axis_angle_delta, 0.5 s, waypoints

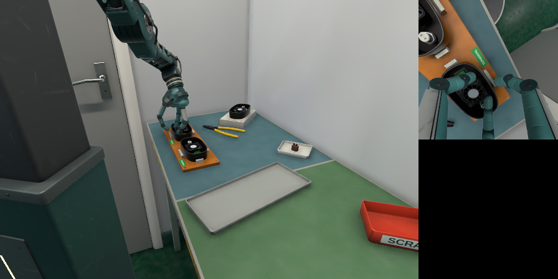R 477 14 846, -11 18 -98, 48 87 11, 44, tips 0 -35 152, 19 11 149, -30 17 152. Base. Camera -333 -347 1210, 87 23 -43, 24 -97 -4

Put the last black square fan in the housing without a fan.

position: 0.0 0.0 0.0; rotation: 0.20 0.27 0.94 0.1; gripper: 5.4; thumb: 0.0 -0.6 0.0; index: 0.5 0.2 0.0; middle: -0.5 0.3 0.0
base: 0.0 0.0 0.0
